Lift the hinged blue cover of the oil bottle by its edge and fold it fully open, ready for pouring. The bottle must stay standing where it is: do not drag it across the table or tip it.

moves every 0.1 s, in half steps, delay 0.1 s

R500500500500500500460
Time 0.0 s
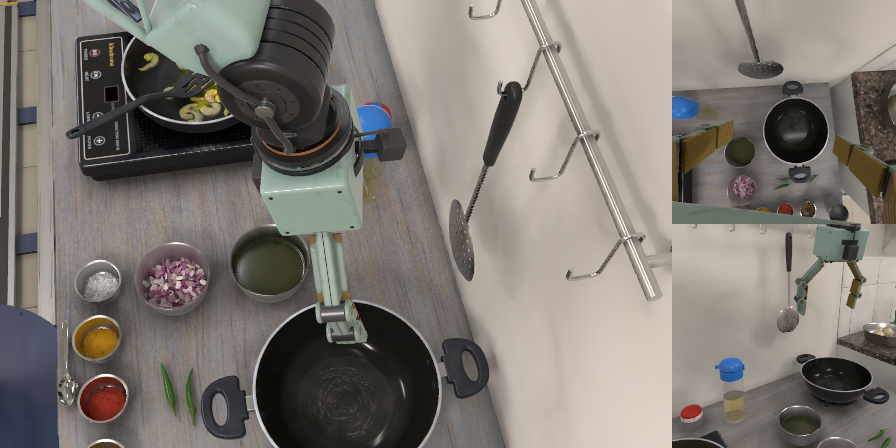C559 R509709362523597497498498400176e397554377

R502502504499496498460
R502502510500488496460
R501502519500476489500
R504504529499464483500
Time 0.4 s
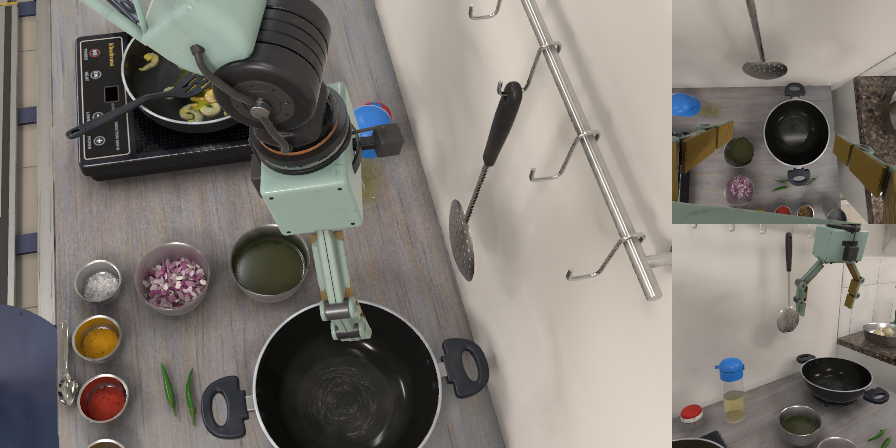C559 R509709364526597499507497400176e395554378

R502506536496458480500
R504508540493458479460
R504506540489458479460
R505508542485460480466
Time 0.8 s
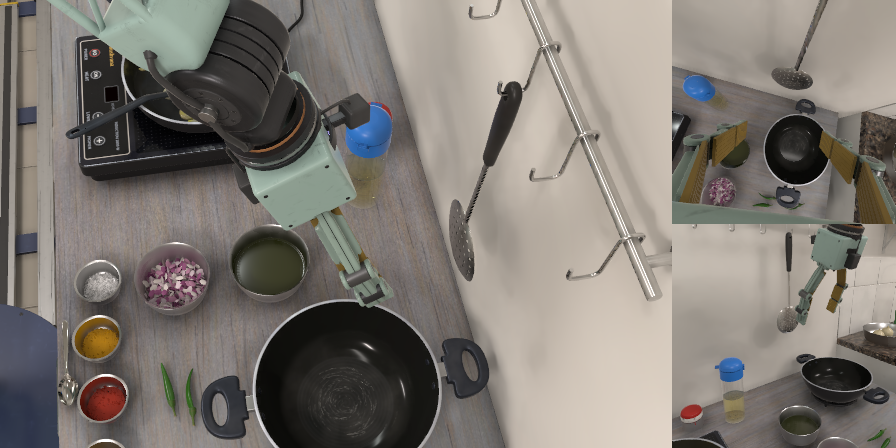C559 R510711372539592504536488408134e392552380

R503508542481462482500
R502508540480464484500
R501506539479466487500
R503508542475464487500
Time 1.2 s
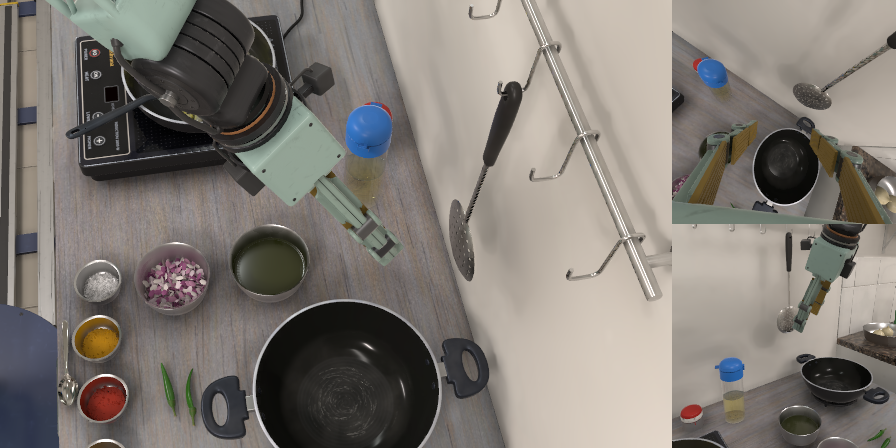C559 R510713380549587502557469424103e390551384

R503508549470460486500
R503506542474468489500
R501504528482480494500
R501500519488488498500
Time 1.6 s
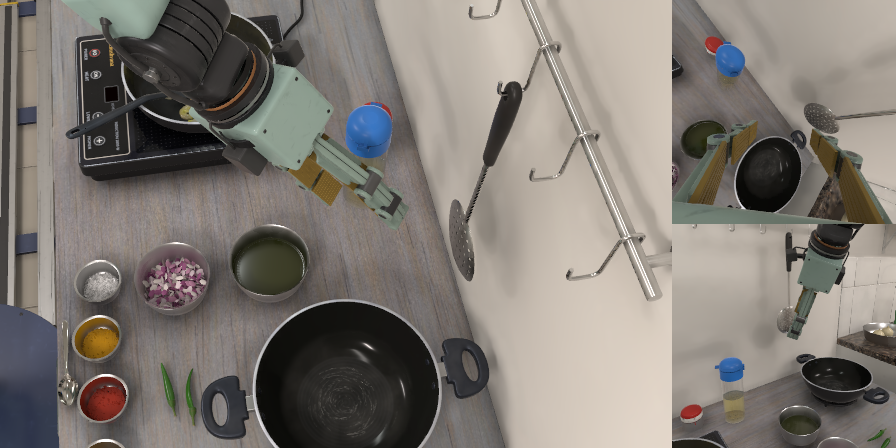C559 R510714388556583498569452446103e391551389

R501500517489490500500
R502500514489490500500
R502502514488490498500
R503502516488490498500
